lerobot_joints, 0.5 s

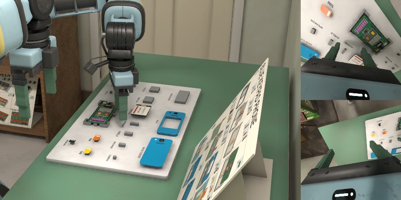R joints 150 48 -89 123 -63 98 -103, 388 -191 1018, 0 0 -100, 0 100 0, 110. L joints 130 34 -98 111 -85 84 -76, 464 118 854, -1 0 -100, -45 89 0, 65. Torso joints 326. Base. Camera 832 -1027 1468, -22 87 -44, 97 25 1
{"right_j1.pos": 150.2, "right_j2.pos": 48.2, "right_j3.pos": -89.1, "right_j4.pos": 123.2, "right_j5.pos": -62.6, "right_j6.pos": 97.6, "right_j7.pos": -103.0, "right_grip.pos": 100, "left_j1.pos": 129.8, "left_j2.pos": 33.5, "left_j3.pos": -98.0, "left_j4.pos": 111.5, "left_j5.pos": -85.2, "left_j6.pos": 84.0, "left_j7.pos": -76.2, "left_grip.pos": 59, "t1.pos": 325.9, "forward.pos": 0.0, "left.pos": 0.0, "turn_left.pos": 0.0}

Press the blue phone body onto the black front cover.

{"right_j1.pos": 150.2, "right_j2.pos": 48.2, "right_j3.pos": -89.1, "right_j4.pos": 123.2, "right_j5.pos": -62.5, "right_j6.pos": 97.6, "right_j7.pos": -103.0, "right_grip.pos": 100, "left_j1.pos": 129.3, "left_j2.pos": 30.9, "left_j3.pos": -98.4, "left_j4.pos": 96.1, "left_j5.pos": -84.6, "left_j6.pos": 84.5, "left_j7.pos": -52.1, "left_grip.pos": 59, "t1.pos": 325.7, "forward.pos": 0.0, "left.pos": 0.0, "turn_left.pos": 0.0}
